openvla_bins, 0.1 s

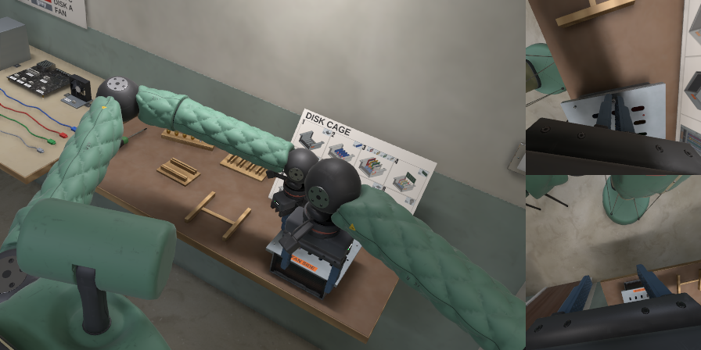R 82 179 919, -13 78 61, -85 -41 34, 80. L 68 139 1374, -13 78 61, 82 -26 51, 8. Base. Camera 1034, 13 -78 -61

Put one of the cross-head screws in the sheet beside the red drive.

128 128 128 128 128 128 185 128 128 128 122 161 153 0 128 128 128
